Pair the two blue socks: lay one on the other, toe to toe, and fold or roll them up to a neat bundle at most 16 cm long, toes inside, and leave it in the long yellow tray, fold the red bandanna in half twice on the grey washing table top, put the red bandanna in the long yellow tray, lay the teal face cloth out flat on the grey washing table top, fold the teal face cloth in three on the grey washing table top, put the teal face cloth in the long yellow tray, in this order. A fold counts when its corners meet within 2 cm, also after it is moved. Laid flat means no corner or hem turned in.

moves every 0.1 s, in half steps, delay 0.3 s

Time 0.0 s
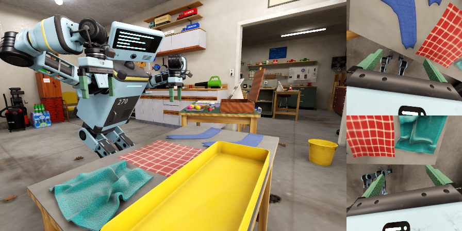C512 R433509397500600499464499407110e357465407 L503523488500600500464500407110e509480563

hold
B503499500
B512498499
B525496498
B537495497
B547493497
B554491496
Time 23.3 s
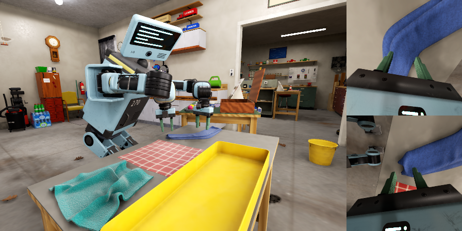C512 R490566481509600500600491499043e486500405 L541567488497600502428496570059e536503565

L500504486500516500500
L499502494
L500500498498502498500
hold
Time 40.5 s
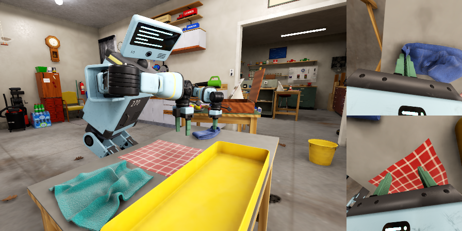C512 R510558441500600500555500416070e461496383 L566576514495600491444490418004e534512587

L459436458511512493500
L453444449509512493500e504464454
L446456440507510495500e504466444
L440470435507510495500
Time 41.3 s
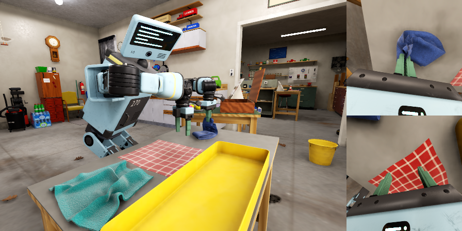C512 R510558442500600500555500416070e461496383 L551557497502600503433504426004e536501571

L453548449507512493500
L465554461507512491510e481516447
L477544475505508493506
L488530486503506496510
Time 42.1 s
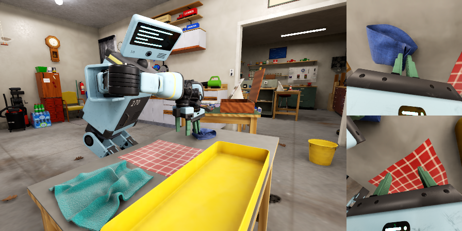C512 R510558441500600500555500416070e461496383 L532569477513598512424518437018e531506547

L485458494490498513500
R502500502 L498452512490496513504
R510500514 L519458541493494509500
R520502527 L535470567495490505503e522486576
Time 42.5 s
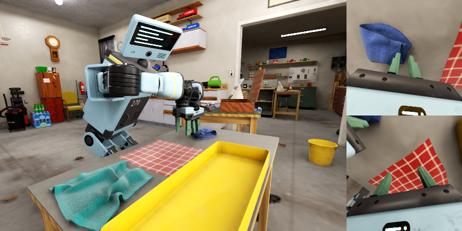C512 R510558441500600500555500416070e461496383 L529566474508599507423510437022e531506547

R535502549 L547480585495488503500e521486596
R551502570500498500500 L550486590495486503504
R559502581e580498566 L552490592495486505500
R561502583e575496571 L552490592497486506503
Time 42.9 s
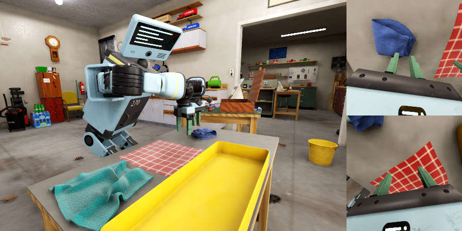C512 R512558444500600500555500416070e464496385 L532557482501600501426502432029e534503558

R563502584e570500576 L552488592497486504500
R563502584e564504580 L550488590495488503503
R559504583500498498500e557506583 L548490588495488503500
R556502576e547504579 L544490579497488504500
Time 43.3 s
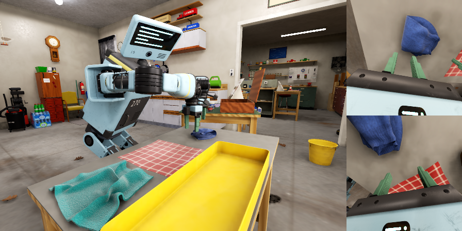C512 R524559461499600500556500417070e480496398 L543555502498600498434497425036e536502580

R541502554 L532492557497490504500
R526502532 L521496537
R514500516 L510498518500498500500
L505500507
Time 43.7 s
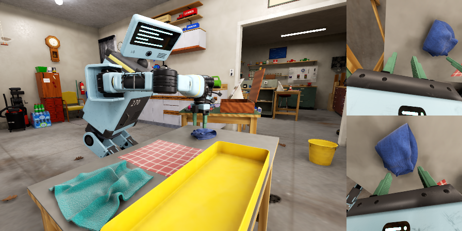C512 R537559479500600500556500417070e493497416 L553552521496600494441493419039e533501598

L502500502
R500500500
hold
hold
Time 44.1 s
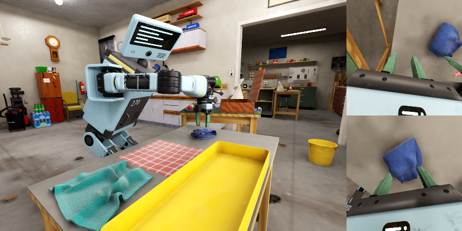C512 R541559484500600500556500417070e495498422 L556551526495600493443492418039e532501602

R506528503
R511556508
R509564507
R507552505
R504534503
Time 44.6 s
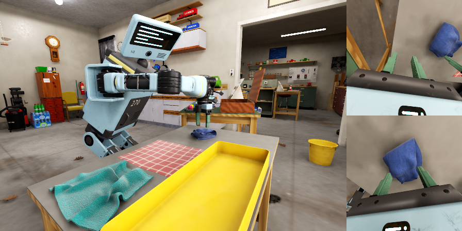C512 R541561484500600500556500417070e495499422 L556551527495600493443492418039e532501602

R500518500
R500508500
Re502494502
hold
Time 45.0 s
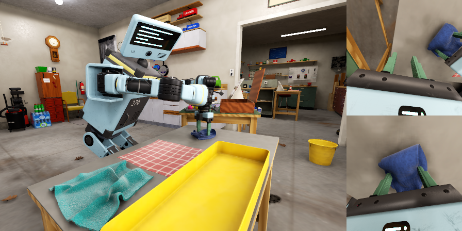C512 R543572485500600500556500417070e496506425 L556551527495600493443492418039e532501602

hold
hold
hold
hold
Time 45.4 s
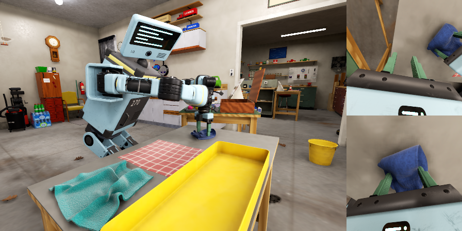C512 R543573485500600500556500417070e496505425 L556551526495600493443492418039e532501602

hold
R500504498
R500506498
R500506498500500500490
R503506496498500500490
R503506494498500500490
R505508491498500500490
R508508487498502500490
R508506485498502500490
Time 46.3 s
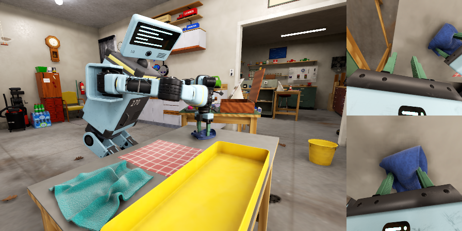C512 R543573485500600501557501418060e496505425 L556551527495600493443492418039e532501602

R508508485498500500490
R506508487498500500490
R506508487498500500490
R506508489498500500490
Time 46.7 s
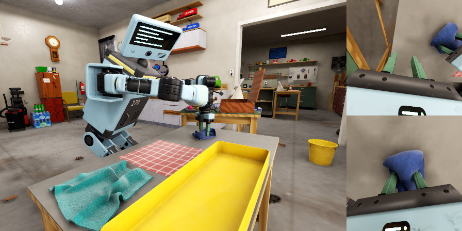C512 R544573484500600501556501417042e496505425 L556551527495600493443492418039e532501602

R503508490498500500490
R501508494498500500490
R501508494498500500490
R501508496498500502490
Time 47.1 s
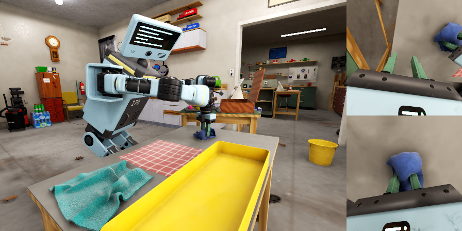C512 R545573482500600501557500418025e496505424 L556551527495600493443492418039e532501602

R501508496500502502490
R499510496500502500491
R499510496498500500491
R499508496498500502491
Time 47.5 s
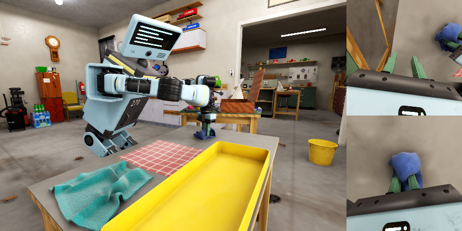C512 R546573481501600501557500418018e496505424 L556551527495600493443492418039e532501602

hold
hold
R499494494
R502476488
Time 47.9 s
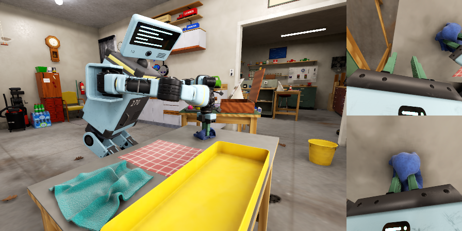C512 R546573481500600501556500417017e495505424 L556551527495600493443492418039e532501602

R502448482
R503424480
R504412472500504498500e491450475
R506416458500510500500e488450472
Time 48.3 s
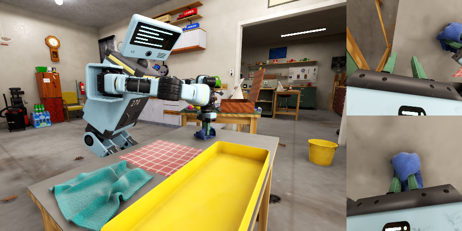C512 R546571480500600500556500417016e495504423 L556551527495600493443492418039e532501602

R509434433498522500500
R515456409498536498500
R517478389497548495500
R519488377497554494500e461488444
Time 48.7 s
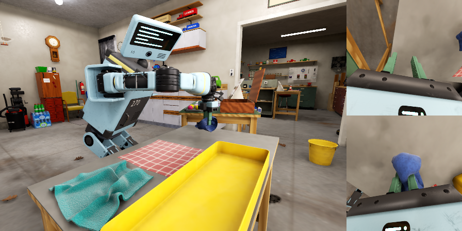C512 R547553474501600500553500415016e493495418 L556551527495600493443492418039e532502602

R518496373497556494500
R520498372499556492500
R520502372499556492500
R520500372499558492500
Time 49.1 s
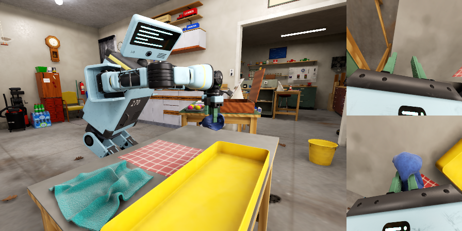C512 R550547451503600498523497403016e487491407 L556551526495600493443492418039e532501602

R520502374499558492500e475498474
R519506375499554492500
R516516387499548492500
R513532407499542492500
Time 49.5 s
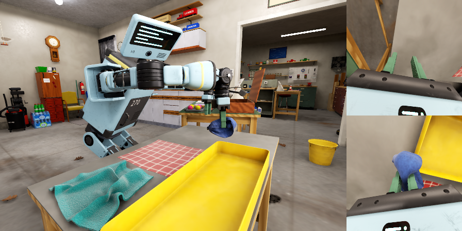C512 R555547423507600495481497402015e479492397 L556551526495600493443492418039e532501602

R509550439501528494500
R504566468500514498500
R504570488e505528507
R502566498e503524506
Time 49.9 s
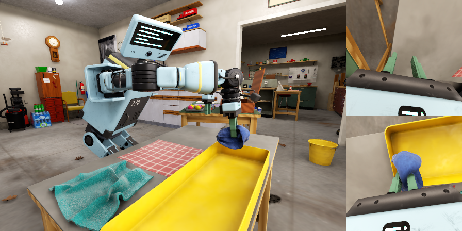C512 R558551399511599492447499415015e476494394 L556551526495600493443492418039e532501602

R500554500
R498544500500502498513
R498528498
R497516495500500500533
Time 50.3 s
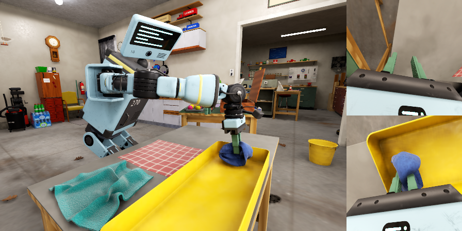C512 R559565394511599491442499419015e477501395 L556551527495600493443492418039e532501602

R495510495
R495504495500500500516
R495494495
R497478495
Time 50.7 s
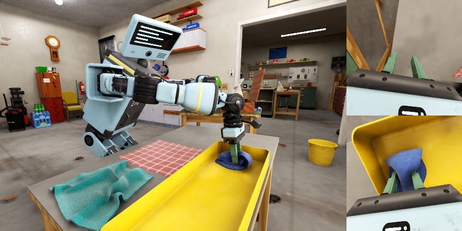C512 R559571394511599491441500419042e477504395 L556551527495600493443492418039e532501602

R498450498
R500424500500498502500
R499416508500490502500e499456496
R497424520500480502497
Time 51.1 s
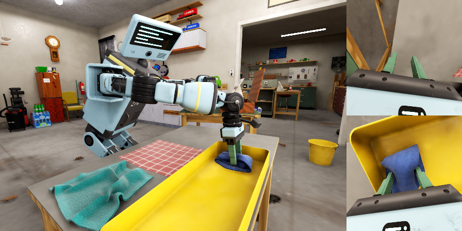C512 R558570392512599491441500419058e475503394 L556551526495600493443492418039e532501602

R495444536497460506500
R495464552497440508497
R495482566497426510500
R494492572495420509495e512490512
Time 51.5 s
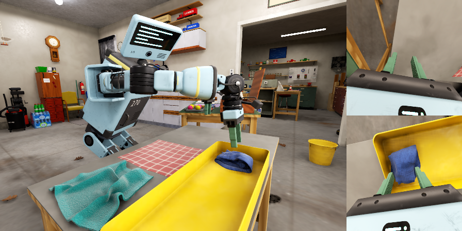C512 R557553394511599492448499415055e475495393 L556551527495600493443492418039e532502602

R494498574497418510500e514492514
R492500574497418510496e514498514
R492506572497418510500e516502516 L495500493500510500500
R492510574499418508500e520500519 L488498484500522498500
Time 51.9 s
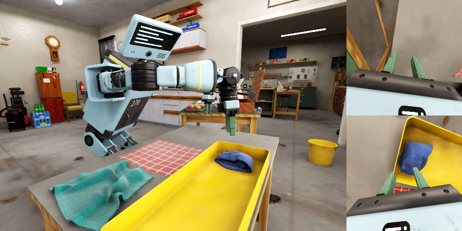C512 R556548407509599493497494400047e476493394 L556551526495600493443492418039e532501602

R492512572501418508500 L480502473503540494500
R492512572501416508500 L473508462503556494500
R492514572501418506500 L470514455503566494500
R494520572501418506497e523506525 L470522455505566495500e508504457
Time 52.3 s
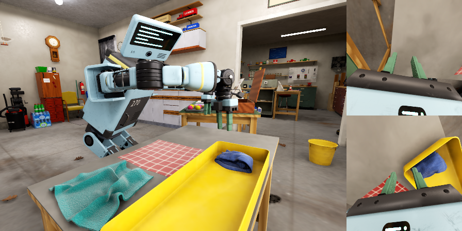C512 R554549423505600495556493418043e480492398 L555551525495600494437492423039e533501601

R492536570501420506500 L471534460505562495500e508504459
R493548562501428504500 L477540464503554494500
R495546548502444502500 L481542475503538496500
R498532532502464502500 L488534484502522498500
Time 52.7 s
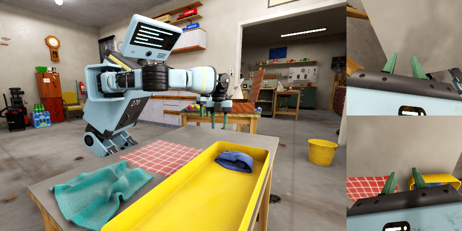C512 R553552437503600498591497459042e484494403 L550554517497600498412497453039e535502592

R498516516502482500500 L495518493500510500500
R499506504 L498506498
L500500500500500500500
hold
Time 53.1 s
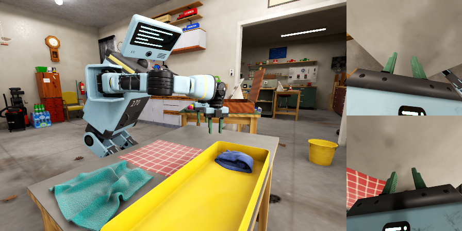C512 R551561450500600499600500509040e488499408 L545563510500600501401500488039e535505586

hold
B499501494
B498502482
B496503469
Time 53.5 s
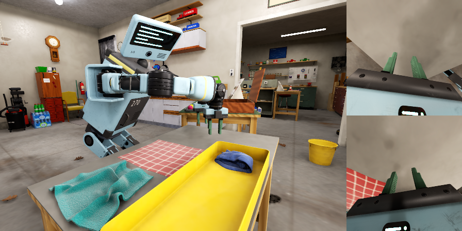C512 R551562450500600500599500511040e488499408 L545563510500600501401500489039e535506586

B494505458
B493507448
B492508440
B491508433
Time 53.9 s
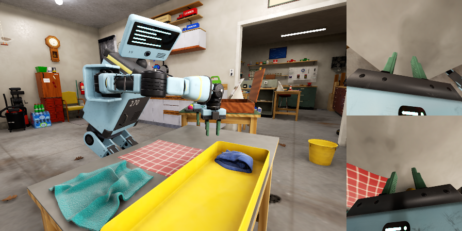C512 R546562443500600500600500505040e481499405 L543563503500600501400500496039e538506581

B490509427
B490509423
B490509423
B490509425
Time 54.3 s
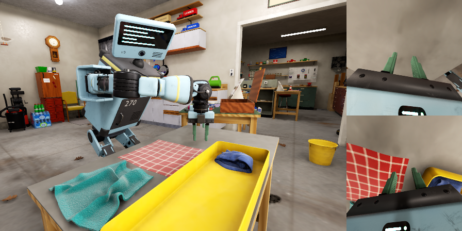C512 R526562424500600500599500486040e458499400 L535563484500600501401500515039e544506562

B491509428
B491509433
B492508440
B493506450
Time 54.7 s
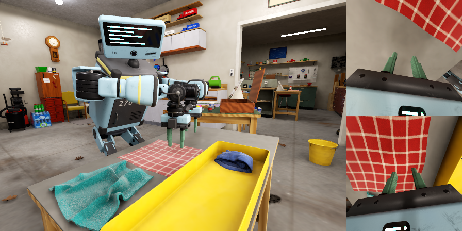C512 R498562407500600500593500463040e425499399 L520563463500600501407500537039e547506537

B495504460
B496503471
B498502483
hold
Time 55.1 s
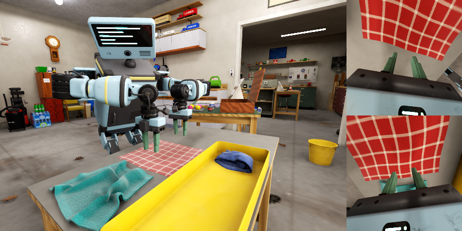C512 R475562399500600500585500448040e401499403 L506563450501600501415500552039e546506517

hold
hold
hold
R502526500 L504526499
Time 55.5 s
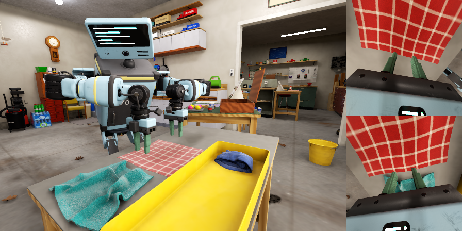C512 R469562397500600500583500444040e393499406 L502563447501600501417500556039e544506510

R506552501500502500500 L509554495
R506560501 L511560495500502502500
R504548503 L506548497
R502532502 L504532499
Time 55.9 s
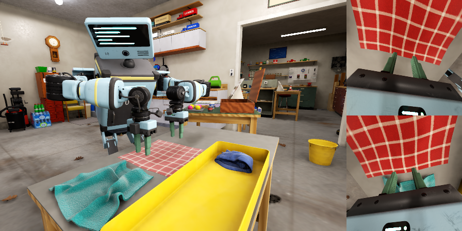C512 R469566397500600500583500444040e393501406 L503567447501600501417500556039e544507510

R500518500 L500518500
hold
R500502500
hold
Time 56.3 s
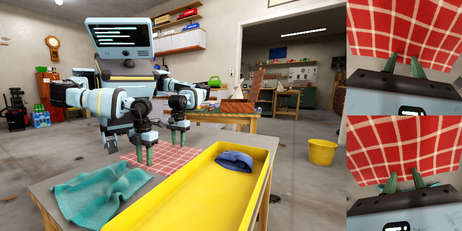C512 R470575397500600500583500444040e395506407 L504576446500600500418500557039e544512511

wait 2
R500504500 L500504500
R500504500500502500490 L500506500500500500490
R502506498 L502506498
R505506497502500500490 L505506497500500500490
R507506495502500500490 L507506495500500500490
R509508493500500500490 L509506493500500500490
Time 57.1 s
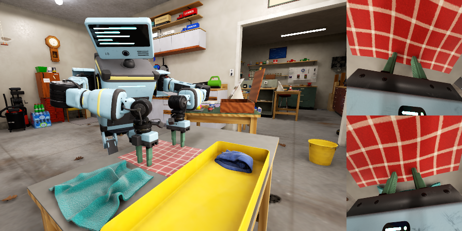C512 R470575397500600499582500443033e395507407 L504576446500600500418500557037e544513511

R509508493500500500490 L511506493500500500490
R509508493500500500493 L511506493500500500491
R509506491500500500495 L511506493500500500495
R509508491 L511506493
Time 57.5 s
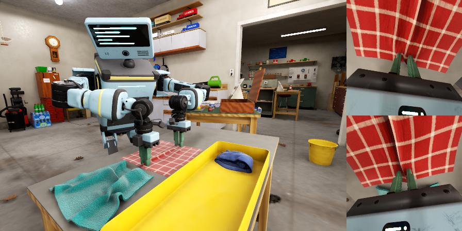C512 R472575396500600500582500443013e397507407 L506576445500600500418500557018e544513511

R507508493 L509506495
R505506495 L506506497
hold
hold
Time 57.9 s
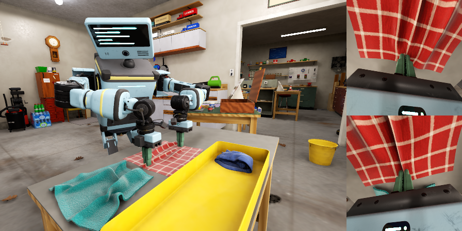C512 R474575395500600500582500443002e399507408 L507576444500600500418500557002e544513511

hold
hold
R501494496500500500497 L504494499500500500497
R505478493 L508478497
R510450489 L511450495
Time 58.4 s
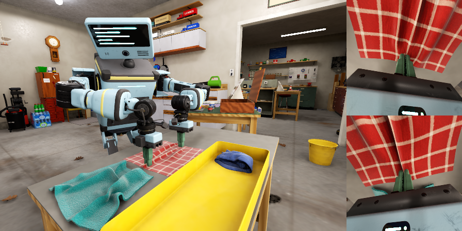C512 R474575395500600500582500443002e400507408 L508576443500600500418500557002e544513511

R512430488500500500504 L513430494500500498504
R516418484498500500500 L520418489499500496500
R523418481497500495500e514456504 L526418485497500494500
R532418472491500489500e512454504 L535418479493500489500
